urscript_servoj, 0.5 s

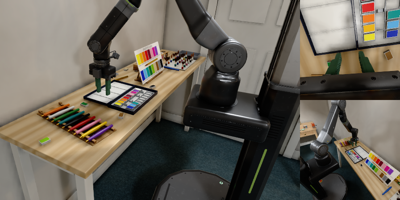R joints -15 51 91 -2 39 117, 545 55 74, -1 -2 -100, -98 19 0, 41. Torso joints 480. Base. Camera 98 857 497, 24 -86 -45, -95 -31 7
servoj([-0.2546, 0.8843, 1.5937, -0.0269, 0.6734, 2.0398])
rq_move(161)
set_torso([0.480])
set_base([0.000, 0.000, 0.0000])

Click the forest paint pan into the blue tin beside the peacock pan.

servoj([-0.2731, 1.0340, 1.3326, -0.0068, 0.7723, 2.0766])
